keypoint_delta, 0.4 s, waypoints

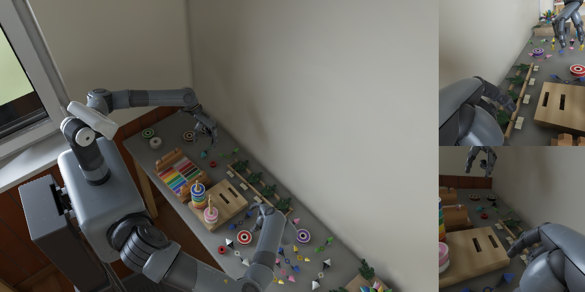R 126 1339 696, -45 88 13, 12 -8 99, 48, tips 17 2 124, 27 90 125, 6 44 75, -13 41 66. L -69 1286 1049, -11 91 -40, -98 -3 21, 48, tips 16 -2 124, 28 -90 125, 6 -44 75, -13 -40 66. Camera 1479, 0 78 62, 100 1 0

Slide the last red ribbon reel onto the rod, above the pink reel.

R481594494499492465485503476t500500500i500500500m500501499r500500500 L432552593540504481532503529t500500500i500500500m500500500r500500499
